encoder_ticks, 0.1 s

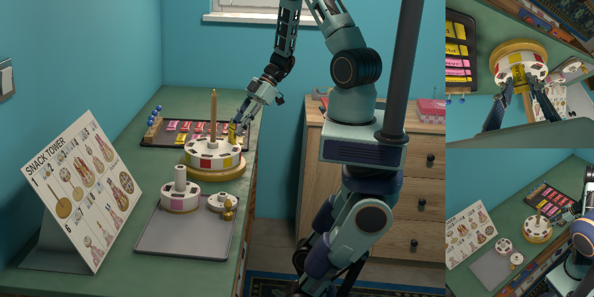R joints 41 39 -10 124 70 51 -159, 401 -166 894, 45 48 -76, -72 69 1, 35. Torso joints 398. Base. Camera 39 1478 1518, 22 -90 -39, -97 -25 2
2519,2497,1931,3461,2845,2628,242,35,398,0,0,2048

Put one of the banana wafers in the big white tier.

2521,2505,1934,3460,2852,2622,234,32,398,0,0,2048
